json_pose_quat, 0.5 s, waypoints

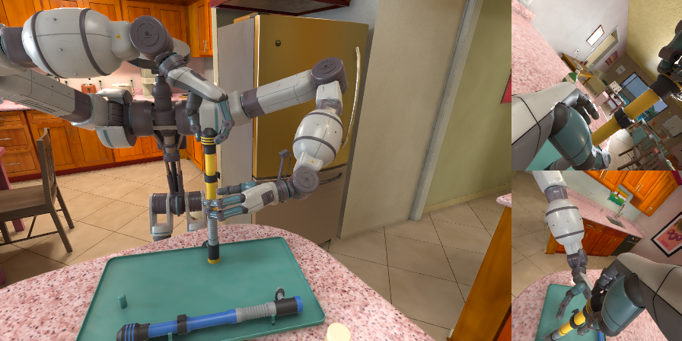R 510 173 402, 1 2 -100, 38 92 2, 33, tips 22 29 153, 30 82 154, 6 83 154. L 522 182 224, -43 -88 -20, -90 44 1, 64, tips 22 -16 153, 30 -100 154, 5 -100 154. Camera 1204 165 585, -91 17 -38, 17 98 2
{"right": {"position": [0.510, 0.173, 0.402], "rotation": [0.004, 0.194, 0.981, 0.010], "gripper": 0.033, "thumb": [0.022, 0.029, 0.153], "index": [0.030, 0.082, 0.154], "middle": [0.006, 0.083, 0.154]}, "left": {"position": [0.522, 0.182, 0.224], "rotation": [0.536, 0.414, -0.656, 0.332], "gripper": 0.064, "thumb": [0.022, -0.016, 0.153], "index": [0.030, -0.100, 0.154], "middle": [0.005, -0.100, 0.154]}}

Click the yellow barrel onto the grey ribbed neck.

{"right": {"position": [0.511, 0.173, 0.400], "gripper": 0.040, "thumb": [0.022, 0.024, 0.153], "index": [0.031, 0.087, 0.154], "middle": [0.006, 0.088, 0.154]}, "left": {"position": [0.558, 0.258, 0.241], "rotation": [0.537, 0.413, -0.656, 0.332], "index": [0.029, -0.100, 0.154]}}
